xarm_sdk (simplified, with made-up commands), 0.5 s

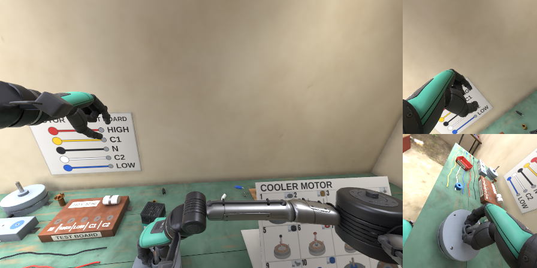R 383 88 903, 0 1 -100, 34 94 1, 22, tips 16 27 124, 24 62 125, 6 65 125, -10 43 56, -22 41 51. L 516 217 1240, 56 -10 -82, -81 14 -57, 19, tips 15 -23 124, 15 -71 125, 7 -43 74, -10 -41 66, -21 -39 60. Base. Camera 137 -8 1367, 92 -9 -37, -9 -100 1
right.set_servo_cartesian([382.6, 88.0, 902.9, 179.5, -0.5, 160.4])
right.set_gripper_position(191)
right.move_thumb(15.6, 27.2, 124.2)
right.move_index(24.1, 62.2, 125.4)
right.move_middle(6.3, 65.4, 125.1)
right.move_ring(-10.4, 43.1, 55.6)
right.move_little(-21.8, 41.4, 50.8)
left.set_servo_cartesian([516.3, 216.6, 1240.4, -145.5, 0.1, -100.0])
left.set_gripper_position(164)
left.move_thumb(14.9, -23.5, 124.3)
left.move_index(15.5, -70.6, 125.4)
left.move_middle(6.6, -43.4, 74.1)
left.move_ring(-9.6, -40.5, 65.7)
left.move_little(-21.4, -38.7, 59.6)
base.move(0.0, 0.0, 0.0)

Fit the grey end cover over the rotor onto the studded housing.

right.set_servo_cartesian([383.8, 88.3, 898.1, 179.5, -0.4, 160.4])
right.set_gripper_position(224)
right.move_thumb(15.8, 24.8, 124.4)
right.move_index(23.9, 64.6, 125.1)
right.move_middle(5.9, 66.8, 125.0)
right.move_ring(-10.6, 42.8, 55.8)
right.move_little(-21.2, 40.9, 51.7)
left.set_servo_cartesian([516.4, 216.5, 1240.2, -145.6, 0.1, -100.0])
left.move_thumb(15.1, -24.0, 124.3)
left.move_index(15.4, -69.6, 125.3)
left.move_middle(6.6, -43.5, 74.3)
left.move_ring(-9.7, -40.6, 65.5)
left.move_little(-21.2, -38.6, 59.7)
